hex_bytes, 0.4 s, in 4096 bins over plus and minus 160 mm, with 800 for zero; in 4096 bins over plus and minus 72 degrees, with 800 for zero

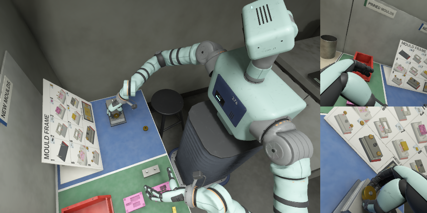R -204 818 530, 1 100 1, -95 1 -32, 20, tips 11 23 104, 20 56 105, 5 55 105. L 21 653 159, -49 44 75, 79 -15 60, 81, tips 13 10 103, 18 -89 104, 3 -89 105. Base. Camera 1682, 4 81 59, 100 -4 0

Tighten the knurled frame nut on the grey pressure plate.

80B8107F57F37FCD54EE08008008008008008008008008007FE7FF7FD800800800000800800800800800800800800800800800800
